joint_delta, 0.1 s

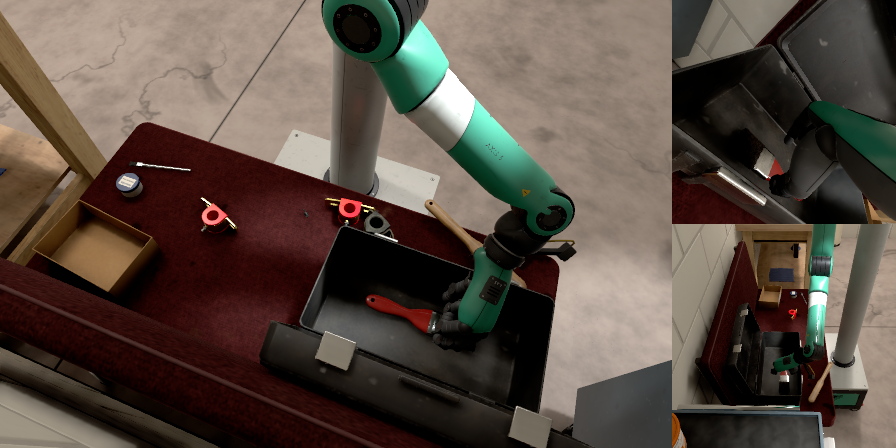R joints -84 4 54 -41 -77 92, 244 306 71, 1 -34 -94, 100 3 0, 40, tips 22 17 153, 22 100 154, 8 55 85. Camera 543 188 844, -46 -15 -88, -36 93 2

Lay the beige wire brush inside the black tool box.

R490470584471453414501t500499500i500500500m500500505
